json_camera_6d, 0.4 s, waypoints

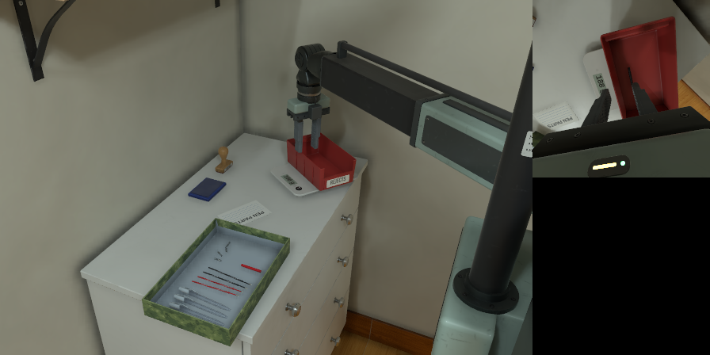R 115 -92 1442, 0 85 52, 89 -23 38, 41. Camera 1587, -1 -85 -52
{"arm": {"position": [0.115, -0.092, 1.442], "rotation": [-0.447, -0.467, 0.763, 0.894, -0.233, 0.382], "gripper": 0.041}}

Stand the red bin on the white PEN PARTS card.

{"arm": {"position": [0.106, -0.089, 1.438], "rotation": [-0.447, -0.467, 0.763, 0.894, -0.231, 0.383], "gripper": 0.042}}
